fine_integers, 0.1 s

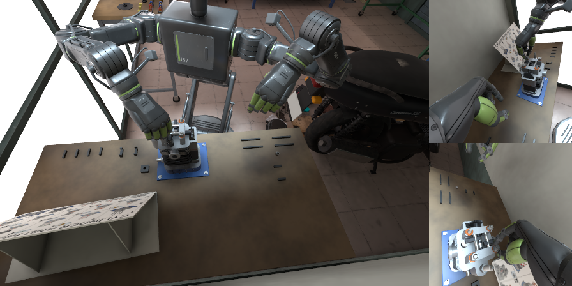R 523 31 1027, 1 -1 -100, 42 91 -1, 0, tips 5 39 124, 26 56 125, 7 45 69, -10 41 62, -21 41 56. L 404 273 1093, -8 -25 -97, -94 35 -1, 11, tips 15 -28 125, 15 -65 126, 7 -43 74, -10 -40 66, -22 -39 59. Base. Camera 822 246 1498, -54 -10 -83, -24 97 3
52261,3089,102672,6656,30604,-156,0,500,3900,12391,2605,5554,12545,675,4487,6945,-974,4137,6192,-2100,4080,5570,40400,27321,109287,16693,-23965,2299,1080,1537,-2836,12477,1504,-6512,12551,658,-4320,7409,-979,-4045,6562,-2155,-3882,5913,0,0,0

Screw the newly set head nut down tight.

52281,3052,102676,6662,30603,-155,21,1580,4808,12251,2136,4419,12223,675,4481,6865,-980,4137,6110,-2109,4082,5535,40410,27315,109285,16692,-23967,2298,1063,1522,-2848,12476,1495,-6485,12548,648,-4352,7358,-981,-4047,6578,-2132,-3883,5915,0,4,-1
